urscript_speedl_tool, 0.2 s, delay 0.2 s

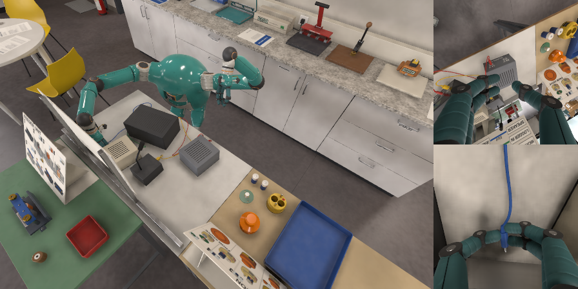R -652 1061 748, 0 100 0, 87 0 -50, 6, tips 0 -15 129, 12 6 130, -12 9 130. L 53 775 839, -11 88 -46, 45 -37 -81, 19, tips 0 19 145, 12 -18 146, -12 -17 146. Base. Camera 1931, 2 81 59, 100 -3 0

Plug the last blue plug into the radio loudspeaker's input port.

speedl(in_tool([0.163, -0.013, -0.084, 0.00, -0.02, 0.13]), a=5) # right
rq_move(255) # right
set_thumb([0.000, 0.000, 0.000]) # right
set_index([0.000, 0.000, 0.000]) # right
set_middle([0.000, 0.000, 0.000]) # right
speedl(in_tool([0.000, 0.000, 0.000, 0.00, 0.00, 0.00]), a=5) # left
rq_move(216) # left
set_thumb([0.000, 0.000, 0.000]) # left
set_index([0.000, 0.000, 0.000]) # left
set_middle([0.000, 0.000, 0.000]) # left
set_base([0.000, 0.000, 0.00])
